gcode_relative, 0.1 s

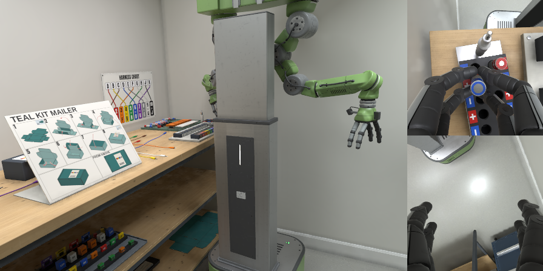R 39 -480 36, 0 0 -100, 89 -46 0, 126, tips 18 -74 147, 18 74 147, -18 74 147, -18 -74 147. L 376 402 64, -5 -40 -92, -100 1 5, 0, tips 18 11 143, 18 -4 142, -18 -7 146, -18 3 146. Base. Camera -1335 -569 370, 82 54 -22, 54 -84 -5

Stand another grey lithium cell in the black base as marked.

T1 G91 G1 X0.6 Y0.8 Z0.4
T2 G91 G1 X0.4 Y0.6 Z-0.4
T2 M100 (index) -1.0 1.5 -0.3
T2 M100 (middle) 0.0 2.1 -1.1
T2 M100 (ring) 0.0 -1.1 -1.0
